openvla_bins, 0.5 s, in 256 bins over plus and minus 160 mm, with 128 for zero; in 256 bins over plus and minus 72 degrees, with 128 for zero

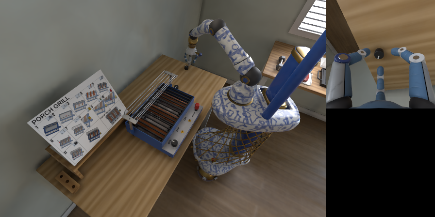R 228 -398 1533, -1 63 78, -97 20 -17, 56, tips 0 -36 147, 31 18 147, -31 18 146. Base. Camera 1020, 3 -63 -77

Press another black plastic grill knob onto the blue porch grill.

119 128 152 129 86 78 101 128 128 128 128 128 128 128 128 128 128 128 128
